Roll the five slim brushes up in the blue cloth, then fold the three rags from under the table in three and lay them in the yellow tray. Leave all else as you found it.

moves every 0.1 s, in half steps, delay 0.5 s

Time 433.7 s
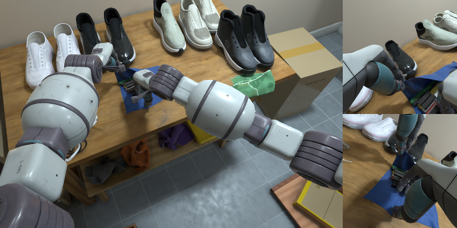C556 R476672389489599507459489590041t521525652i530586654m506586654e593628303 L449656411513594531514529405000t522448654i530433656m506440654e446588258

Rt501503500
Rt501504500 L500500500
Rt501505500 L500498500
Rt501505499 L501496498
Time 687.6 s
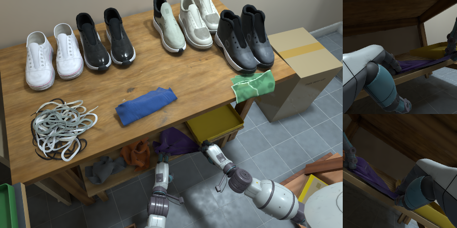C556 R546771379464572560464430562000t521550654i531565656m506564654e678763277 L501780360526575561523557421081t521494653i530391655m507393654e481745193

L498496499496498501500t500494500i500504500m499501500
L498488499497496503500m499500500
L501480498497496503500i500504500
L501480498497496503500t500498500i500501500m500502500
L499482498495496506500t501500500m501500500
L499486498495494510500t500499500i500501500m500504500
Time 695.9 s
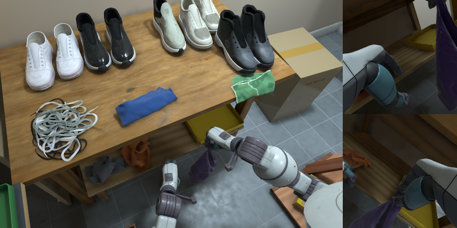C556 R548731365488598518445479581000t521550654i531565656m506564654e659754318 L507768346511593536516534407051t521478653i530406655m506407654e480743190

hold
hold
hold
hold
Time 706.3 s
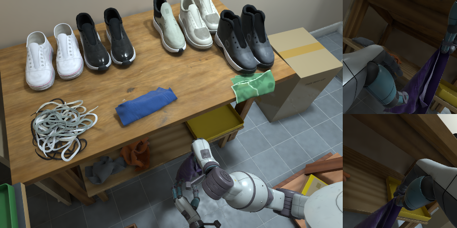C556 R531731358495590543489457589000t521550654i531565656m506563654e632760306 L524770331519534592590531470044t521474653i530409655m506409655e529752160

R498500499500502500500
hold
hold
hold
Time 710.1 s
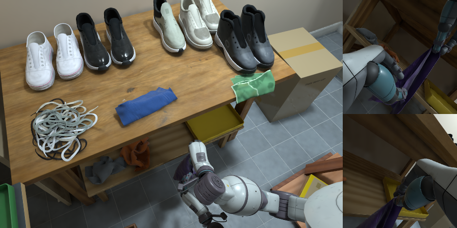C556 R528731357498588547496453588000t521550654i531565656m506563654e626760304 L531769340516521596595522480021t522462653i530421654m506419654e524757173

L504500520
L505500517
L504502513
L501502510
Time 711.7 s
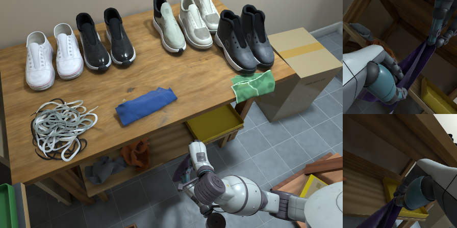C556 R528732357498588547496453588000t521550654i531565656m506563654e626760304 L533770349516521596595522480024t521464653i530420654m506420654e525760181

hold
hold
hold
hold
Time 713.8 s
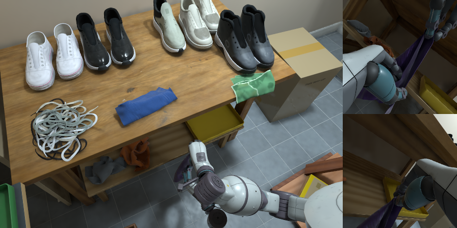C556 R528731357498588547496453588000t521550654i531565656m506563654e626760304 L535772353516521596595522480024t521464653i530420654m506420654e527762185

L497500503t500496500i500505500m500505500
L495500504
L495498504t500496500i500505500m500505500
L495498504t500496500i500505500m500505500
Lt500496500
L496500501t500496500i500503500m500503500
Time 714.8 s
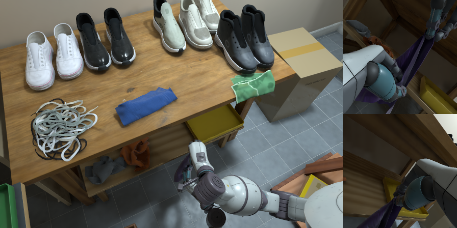C556 R528732357498588547496453588000t521550654i531565656m506563654e626760304 L534772354516521596595522480009t522458653i530428655m506428655e527762186

L501514502
L501514502
L501514502t500494498
L501514502t500496499i500504499
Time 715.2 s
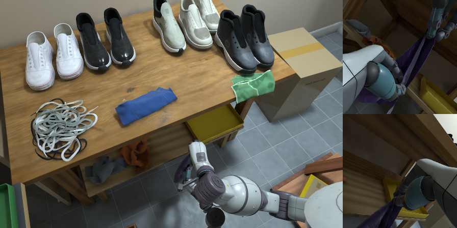C556 R528732357498588547496453588000t521550654i531565656m506563654e626760304 L533772355516521596595522480001t522453652i530432653m506430654e526762187

L502514501t500498500i500503500m500499501
Lt500499500i500503500
Lt500501500i499503499
hold
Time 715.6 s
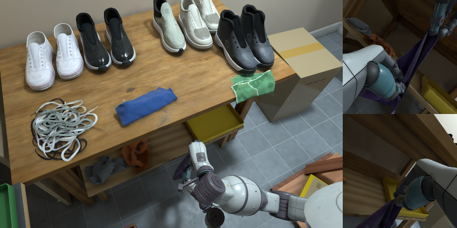C556 R528732357498588547496453588000t520550654i531565656m506563654e626760304 L533775355516521596595522480000t522451652i530432654m506434653e526762187

Lt500501501
Lt500501501i500501500
hold
Lt500501500
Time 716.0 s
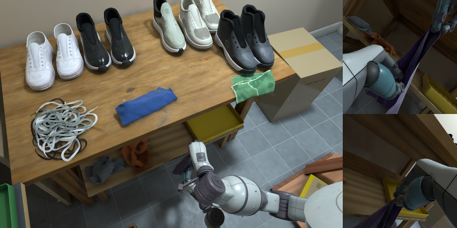C556 R528732357498588547496453588000t520550654i531565656m506563654e626760304 L533777355516521596595522480000t522451652i530432655m506433654e526763188

hold
Lm500500501
hold
hold
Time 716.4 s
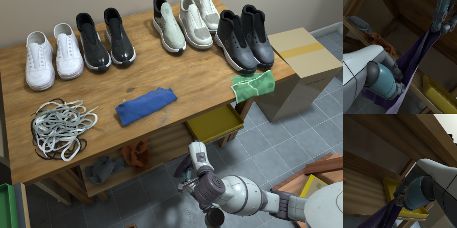C556 R528732357498588547496453588000t520550654i531565656m506563654e626760304 L533777355516521596595522480000t522453653i529432654m506433654e526763188

hold
hold
hold
hold
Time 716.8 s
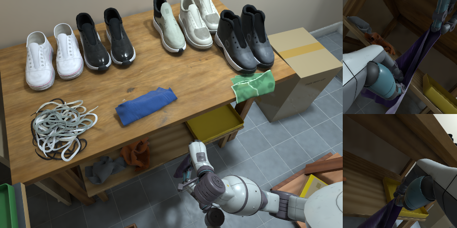C556 R528731357498588547496453588000t520550654i531565656m506563654e626760304 L533777355516521596595522480000t522454653i530433654m506433654e526763188

Lt500496499i500503499m500501499
Lt501491497i500506498m500503498
Lt501487496i500508497m500504498
hold
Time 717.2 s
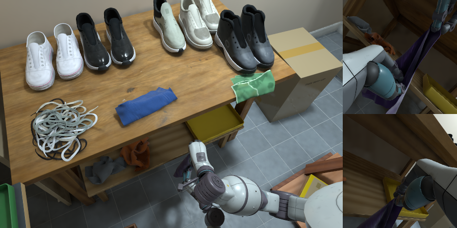C556 R528731357498588547496453588000t520550654i531565656m506563654e626760304 L533777355516521596595522480000t522454653i530433654m506433655e526763188

hold
hold
Li499509497
hold
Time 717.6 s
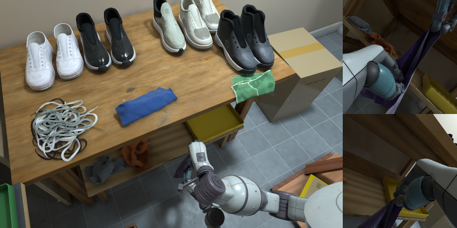C556 R528732357498588547496453588000t520550654i531565656m506563654e626760304 L533777355516521596595522480000t522452652i530434654m506435653e526763188

hold
hold
Lt501488496
L498500501
R503500503 L493498498497502505500
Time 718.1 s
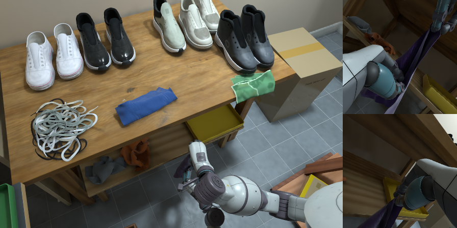C556 R528732357498588547496453588000t520550654i531565656m506563654e626760304 L533777355516521596595522480000t522451652i530433654m506436653e526763188

R507502504502498501500e517500509 L491498497497504509500
R510502505502496501500 L488498495495504510500m500502499
R512504507502496501500 L486500496495504512500
R514504506502496501500 L486500496493506512500
R514504506502494499500 L484500496494506514500
R515504508502494499500 L484498494492506515500
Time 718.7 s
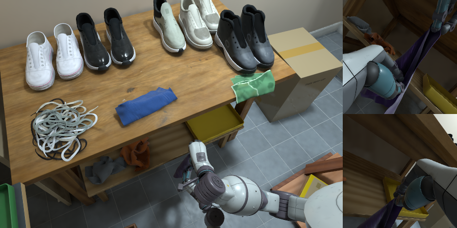C556 R528732357498588547496453588000t520550654i531565656m506563654e627760305 L533777355516523596595524479000t521451652i529433654m506436653e524762187

R517504509502494501500 L484496494493506517500
R519506509502494501500 L481494493493508517500e457484494
R519506509502494501500 L482494495491508517500e453482495
R519504509504494501500 L479490494491508519500
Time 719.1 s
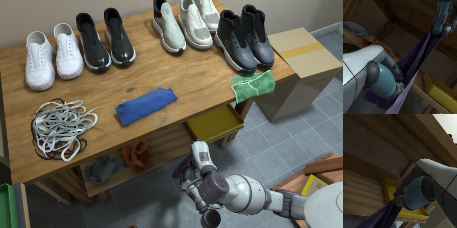C556 R530732358496587548494451587000t520550654i531565656m506563654e632760306 L530777354517527595592530475000t521451652i529433654m506436653e521761186

R520504511504494501500 L482488495492508521500
R520506511504494501500e543496512 L482484495490508522500
R520506511502492501500e546496513 L482482495489508520500
R522506512502492501500e547496511 L482478497489510520500
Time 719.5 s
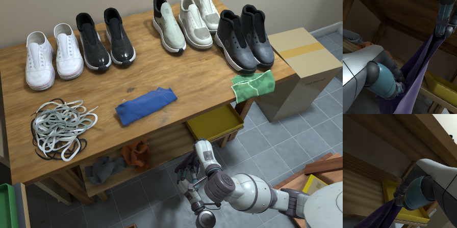C556 R534733360493587550490450586000t520550654i531565656m506563654e639760307 L527777353518535592586539469000t521451652i529433654m506436653e514759185

R522506512504494501500e548494507 L485478498490510522500
R522506512505494503500e548492507 L485474498490510522500
R522506512505492503500 L487472498490508522500
R522506512504492501500 L489468499490508522500
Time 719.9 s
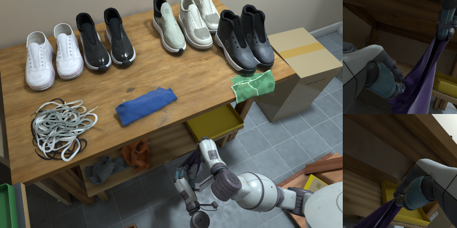C556 R538734362490585552487447584000t520550654i531565656m506563654e647760308 L523774352517544588578550461000t521451652i529433654m506436653e504755184

R522506512502492501500 L492468500488510522500
R522506512502492501500 L492466502488510522500e433460520
R524506512504494501500 L495464504490510522500e436460523
R522506510504494501500 L497464505490508522500e443464525
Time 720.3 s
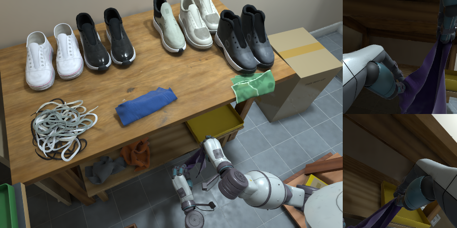C556 R543735365487583554483445582000t520550654i531565656m506563654e657759310 L519770351515553584566558452000t521451652i529433654m506436653e492749184

R522506510502492501500 L499462504489508520500e447466526
R520506511502492501500 L502464506489508520500e450466528
R520504511504494501500 L504464507491510519500
R519504509504494501500 L505462509491510519500
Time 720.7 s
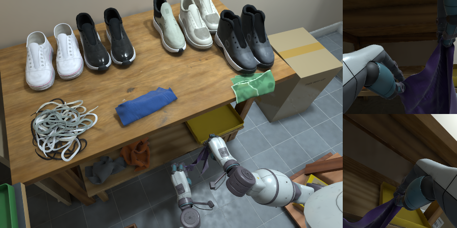C556 R547736367483582555478443579000t520550654i531565656m506563654e667756311 L517763351511561578553563443000t521451652i529433654m506436653e480742188

R519504509502494501500 L507464508491508517500
R517504509502494501500e542480508 L509466508491506517500
R516504510502494501500e538480509 L509468508493506517500
R517506509502494501500e535482506 L509468510492508515500
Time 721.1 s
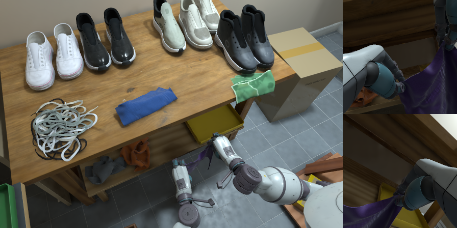C556 R552737369480580556475440576000t520550654i531565656m506563654e677753312 L517756352505568573539566436000t521451652i529433654m506436653e468735193

R515506508502494501500e532486503 L509472510493506512500
R512504507502496501500e528486502 L511474509493506512500
R512502507502496501500 L511476507495506510500
R510502505 L510480505495504510500
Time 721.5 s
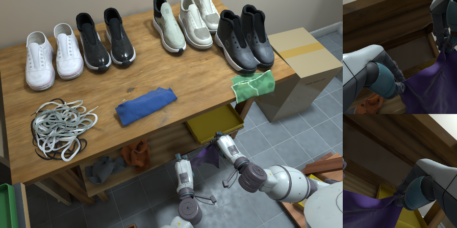C556 R555738371477579557472438573000t520550654i531565656m506563654e685750313 L518749353499573569526566430000t521450652i529433655m506436653e461729200

R507502504502498499500 L507486504496502507500
L505492503
hold
R500500500 L500500500
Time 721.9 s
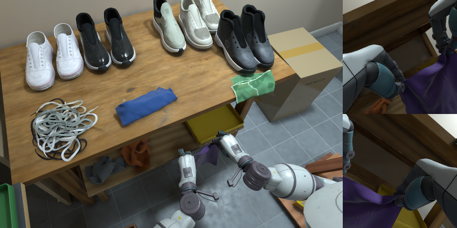C556 R558739373474577558470437571000t520550654i531564656m506563654e692747314 L520743355494576565516565426000t521450652i529433655m506436653e457726207

hold
hold
hold
hold
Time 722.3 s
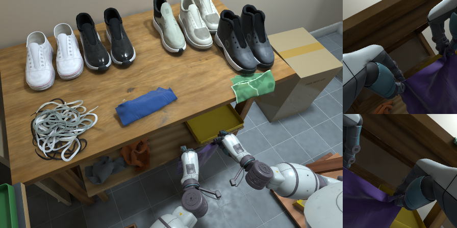C556 R560739374473577558468436570000t520550654i531564655m506563654e695745314 L521740356491577563511564424000t521450652i529433655m506436653e456724211

hold
hold
hold
hold
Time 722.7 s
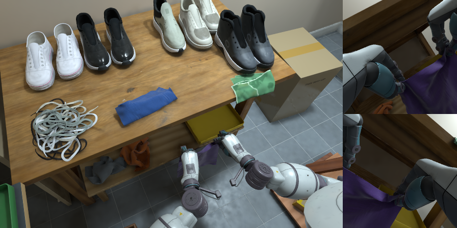C556 R560739374473577558468436570000t520550654i531564655m506563654e695745314 L521740356491577563511564424000t521450652i529433655m506436653e456724211

hold
hold
hold
hold
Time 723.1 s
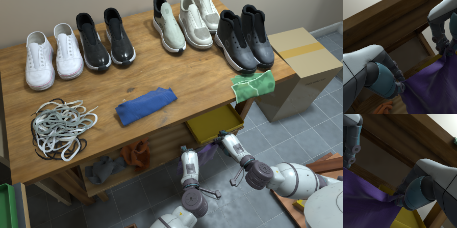C556 R560739374473577558468436570000t520550654i531564655m506563654e695745314 L521740356491577563511564424000t521450652i529433655m506436653e456724211

hold
hold
hold
hold
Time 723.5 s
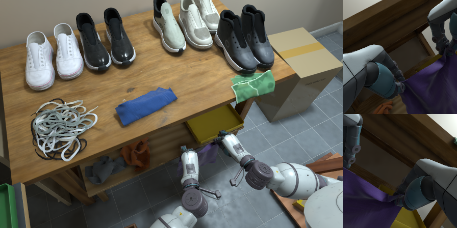C556 R560739374473577558468436570000t520550654i531564655m506563654e695745314 L521740356491577563511564424000t521450652i529433655m506436653e456724211

hold
hold
Re493518471
Re485536442
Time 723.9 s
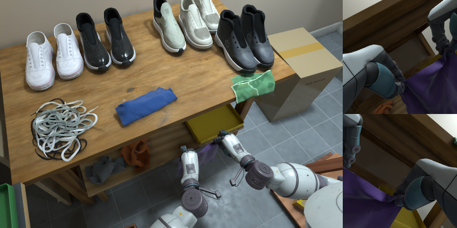C556 R560739374473577558468436570000t520550654i531564655m506563654e695745314 L521740356491577563511564424000t521450652i529433655m506436653e456724211

Re478544427
Re473544424
Re468542422
Re466538420
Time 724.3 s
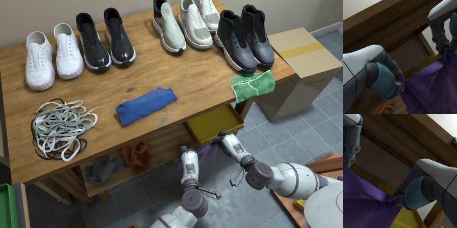C556 R560739374473577558468436570000t520550654i531564655m506563654e695745314 L521740356491577563511564424000t521450652i529433655m506436653e456724211

Re462536422
Re458534421
Re456530421
Re451526421
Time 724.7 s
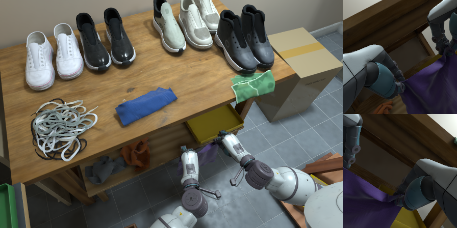C556 R560739374473577558468436570000t520550654i531564655m506563654e689755297 L521740356492577563511564424000t521450652i529433655m506436653e456724211

Re447522422
Re445520422
Re446516431
Re464508456
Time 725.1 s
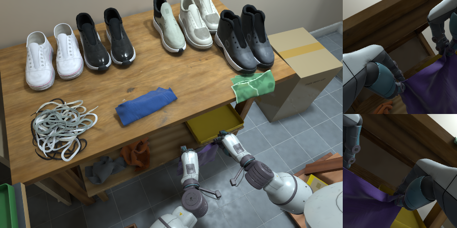C556 R560739374473577558468436570000t520550654i531564655m506563654e683761284 L521740356492577563511564424000t521450652i529433655m506436653e456725211

hold
hold
hold
hold
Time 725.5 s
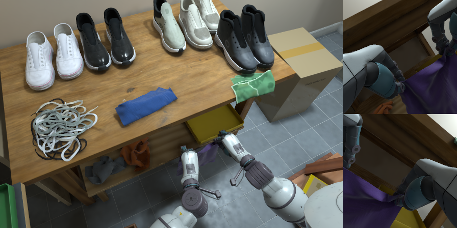C556 R560739374473577558468436570000t520550654i531564655m506563654e672766268 L521740356491577563511564424000t521450652i529433655m506436653e456724211

hold
R506500505 L505500503
R512502507 L511500507
R520502513501500502500 L521500515502500501500e510516520
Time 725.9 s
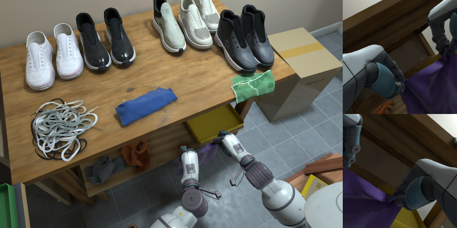C556 R560739374473576559468436570000t520550654i531564655m506563654e667767263 L521740356491577563511564424000t521450652i529433655m506436653e456724211

R528502517503500503500 L529500519504500501500
R538502524505500503500 L538502522504500501500
R546502528 L543502527504500501500
R551504531504500501500 L549502531505500503500e537540541
R555504531505500503500 L553502532507500502500e540538544
R558504533506500505500 L556502533506500500500
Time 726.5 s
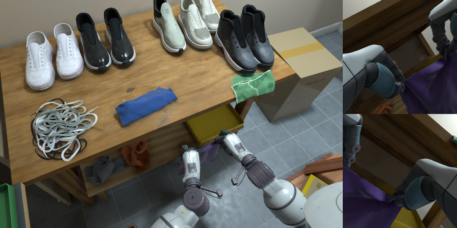C556 R562740375473576559469435569000t520550654i531564655m506563654e670766263 L524740357491577564511564424000t521450652i529433655m506436653e457726213

R558504535507500502500 L558504533506500500500
R556506535507500502500 L556504533506500500500e548538542
R556504533505502503500 L554504534506500500500e546532541
R553504530505502503500 L551502531506502500500e544528537
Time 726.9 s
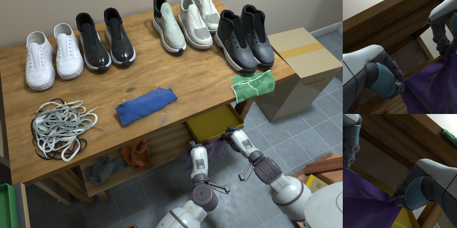C556 R572740381472574561469433567000t520550654i531564655m506563654e679764265 L532740363491574566510567426000t521450652i529433655m506436653e464734220

R548502529505500503500 L548502527505502503500e543526533
R541502525504500501500 L540500523504500501500e536520529
R534502521504500501500 L534502521504500501500e530514524
R523502514 L523502514
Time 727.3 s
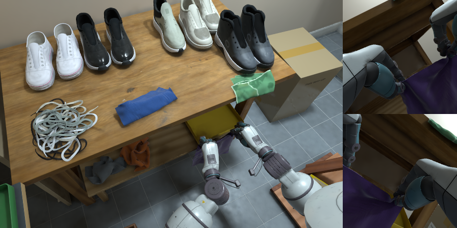C556 R584740388470571564471429564000t520550654i531564655m506563654e691760265 L545741370490571570510570430000t521450652i529433655m506436653e475743229

R516502512 L514502511502500499500
R502502514502502501500 L502500514504500499500
R492502521505500503500 L494502521506500500500
R484504530509500503500 L484504530509500502500
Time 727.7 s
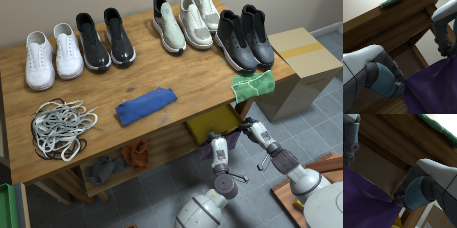C556 R594741394469568566472427562000t520550654i531564655m506563654e699756265 L555741376490569572509573432000t521450652i529433655m506436653e484748237

R480506539510500505500 L480506539511500501500e499496511
R479508542510500505500 L477506542511500501500e498496515
R480504544510500505500 L477506542511500503500e502500514
R479506542510500505500 L479506542511500503500e508502512
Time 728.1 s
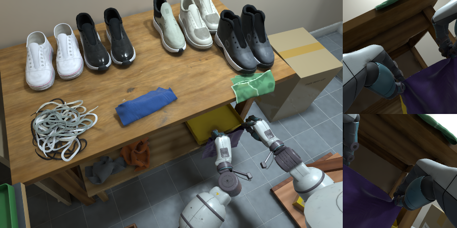C556 R597741398469566568473425561000t520550654i531564655m506563654e699756266 L558741380490566574509575434000t521450652i529433655m506436653e488750239

R477504542512500505500 L480506544511500501500e510502512
R479506542512500505500 L479506542511500501500e510502514
R479506542510500505500 L479506542513500502500e510504514
R480504544509500503500 L477504542513500502500
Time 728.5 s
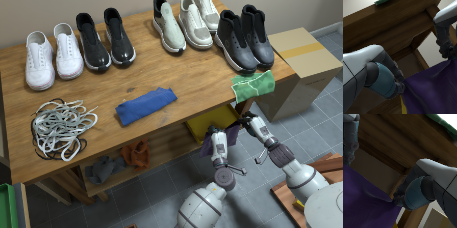C556 R593742406466560572475420555000t520550654i531564655m506563654e690760268 L554742388489561579508579440000t521450652i529433655m506436653e488750242

R480504544509500503500 L478504544511502501500
R479504542509500503500 L480504544509502502500
R479504542507500504500 L479502542509500502500
R478502544507500504500 L477502542509498502500e510498526
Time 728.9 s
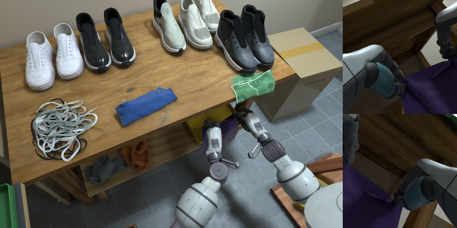C556 R589743416464553577478415548000t520550654i531564655m506563654e679764271 L549743397488554583507584447000t521450652i529433655m506436653e490750245

R478500544508500506500 L480502544509500502500e507496529
R479502542507500504500 L480502544509500502500e509496529
R479502542509500503500 L479502542509500502500e509494529
R480500544509500503500 L478500544511500501500e507492531
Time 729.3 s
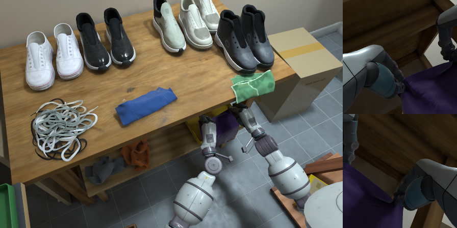C556 R585743425463547580480412542000t520550654i531564655m506563654e668766276 L545744407488547587506588453000t521450652i529433655m506436653e493751249

R477502542507500504500 L478500544509500502500e506490534
R480498544507502504500 L480500544509500502500e504488534
R480496544507502504500 L479494542508500500500
R479492542505500503500 L479494542506500500500
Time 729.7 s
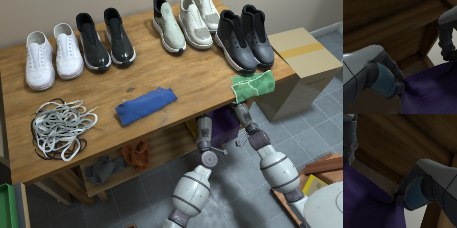C556 R581744434462542582483409538000t520550654i531564655m506563654e659767280 L541744415488542590505591458000t521450652i529433655m506436653e495750254

R480490544504500501500 L477490542504500501500
R479486542504500501500 L479488542504500501500
R479488540503500503500 L479486542504500501500
R481486541503500503500 L481486541504500501500
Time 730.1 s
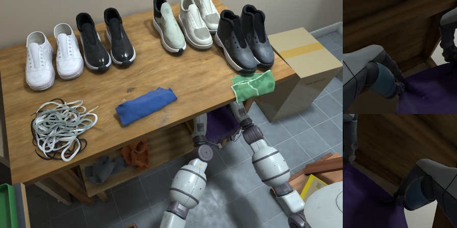C556 R576743444461534585486406532000t520550654i531564655m506563654e644766287 L536743426487535593505594465000t521450652i529433655m506436653e496747263

R481486541504500501500 L481486541504500501500
R481484541504500501500 L481484541
R480482539502500501500 L481482541502500501500
R480478539502500501500 L480478539
